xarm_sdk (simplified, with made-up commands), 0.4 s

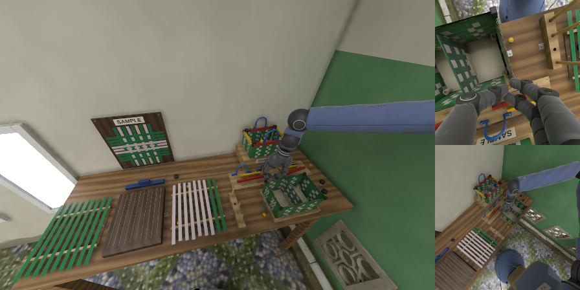R 647 -281 173, -3 9 -100, 11 99 9, 0, tips 0 -9 175, 15 12 178, -15 2 174. Base. Camera 142 -4 826, 76 3 -65, 4 -100 0
arm.set_servo_cartesian([646.8, -281.4, 172.8, 175.0, -2.5, 174.2])
arm.set_gripper_position(0)
arm.move_thumb(0.0, -9.1, 175.3)
arm.move_index(15.2, 12.3, 178.3)
arm.move_middle(-15.2, 2.4, 174.3)
base.move(0.0, 0.0, 0.0)

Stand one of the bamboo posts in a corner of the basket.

arm.set_servo_cartesian([645.1, -280.7, 173.2, 175.1, -3.5, 174.2])
arm.move_thumb(0.0, 4.0, 169.2)
arm.move_index(15.2, -8.6, 168.4)
arm.move_middle(-15.2, -3.3, 171.1)
base.move(-0.1, 0.2, 0.0)
